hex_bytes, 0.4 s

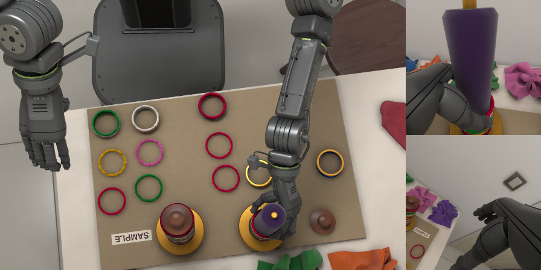R -207 901 236, 0 100 0, 2 0 -100, 81, tips 13 -10 103, 18 89 104, 3 90 105, -11 90 102, -24 88 86. L 139 1269 142, -47 78 -42, -60 7 80, 56, tips 14 -6 105, 20 -72 105, 6 -79 105, -8 -35 49, -18 -34 45. Camera 1370, 1 97 25, 100 -1 0

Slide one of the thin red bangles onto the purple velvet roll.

7FF8048028008008000008008008008008008008008008008008008008008008008087F77DE8008008003A680584C8008007CD7FF8077B37FF800800800800800800
